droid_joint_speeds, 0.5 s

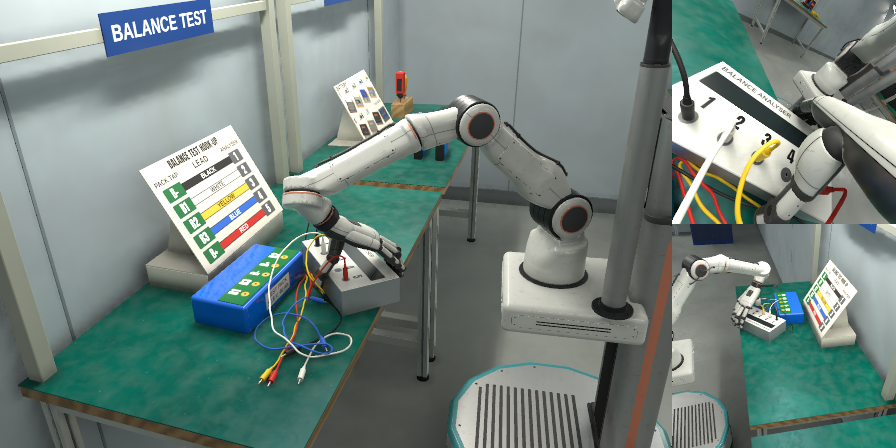R joints -27 38 75 -52 129 125, 541 203 34, 1 1 -100, -80 -60 -2, 136, tips 21 -32 165, 30 166 166, 6 166 167, -17 167 162, -40 163 134. Torso joints 378. Base. Camera 229 1411 756, 26 -87 -42, -96 -26 -5

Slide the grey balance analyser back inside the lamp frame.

[-0.01, 0.00, -0.07, -0.09, 0.13, -0.08, 0.00, 0.000, 0.000, 0.000, 0.000, -0.025, 0.017, 0.000, -0.040, 0.021, -0.002, -0.045, 0.021, -0.001, -0.036, 0.028, 0.000, 0.000, 0.000, 0.000]
